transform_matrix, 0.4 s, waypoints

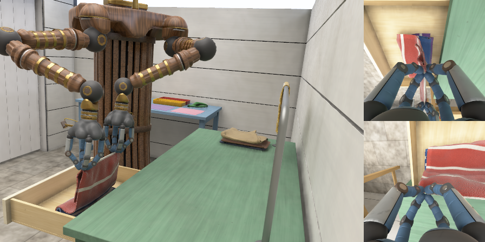R 604 -427 916, 11 -13 -99, 12 99 -12, 8, tips 0 -14 176, 14 0 176, -2 14 175, -9 0 174. L 464 -250 916, 11 -14 -99, 12 98 -12, 11, tips 0 18 176, 13 -2 174, 1 -13 176, -11 2 174. Base. Camera 1642 -675 1343, -82 53 -22, 53 85 7
right matrix: -0.987 0.121 0.105 0.604 0.107 0.985 -0.134 -0.427 -0.120 -0.121 -0.985 0.916; gripper: 0.008; thumb: 0.000 -0.014 0.176; index: 0.014 0.000 0.176; middle: -0.002 0.014 0.175; ring: -0.009 0.000 0.174
left matrix: -0.987 0.122 0.107 0.464 0.108 0.985 -0.135 -0.250 -0.122 -0.122 -0.985 0.916; gripper: 0.011; thumb: 0.000 0.018 0.176; index: 0.013 -0.002 0.174; middle: 0.001 -0.013 0.176; ring: -0.011 0.002 0.174
base: 0.000 0.000 0.000

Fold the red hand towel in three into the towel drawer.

right matrix: -0.986 0.125 0.109 0.619 0.110 0.985 -0.136 -0.413 -0.124 -0.122 -0.985 0.891; gripper: 0.000; thumb: 0.000 -0.010 0.173; index: 0.006 0.000 0.172; middle: 0.000 0.006 0.171; ring: -0.005 0.000 0.171
left matrix: -0.986 0.126 0.107 0.479 0.111 0.985 -0.133 -0.236 -0.122 -0.119 -0.985 0.891; gripper: 0.000; thumb: 0.000 0.013 0.174; index: 0.008 0.000 0.172; middle: 0.000 -0.005 0.171; ring: -0.006 0.000 0.171
base: 0.000 0.000 -0.001
